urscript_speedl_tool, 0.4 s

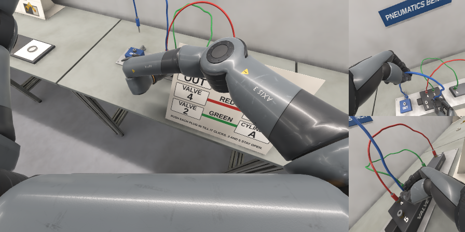R -35 468 556, 0 32 95, 100 -5 1, 6, tips 22 37 123, 25 58 125, 6 60 124, -13 41 61. L -102 152 617, 33 94 -7, -26 2 -97, 0, tips 16 -43 124, 24 -51 125, 6 -46 124, -14 -43 57. Base. Head 0 62. Camera 558, 0 88 47, 100 0 0

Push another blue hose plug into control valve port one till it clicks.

speedl(in_tool([0.022, -0.010, -0.120, 0.05, 0.02, -0.01]), a=5) # right
rq_move(196) # right
set_thumb([-0.004, -0.022, 0.000]) # right
set_index([0.001, 0.020, 0.001]) # right
set_middle([0.000, 0.015, 0.000]) # right
set_ring([0.001, -0.001, 0.004]) # right
speedl(in_tool([-0.055, 0.009, 0.026, -0.10, 0.01, 0.24]), a=5) # left
rq_move(255) # left
set_thumb([0.000, 0.000, 0.000]) # left
set_index([0.000, 0.000, 0.000]) # left
set_middle([0.000, 0.000, 0.000]) # left
set_ring([0.000, 0.000, 0.000]) # left
set_base([0.000, 0.000, 0.000])
set_head([0.00, 0.00])
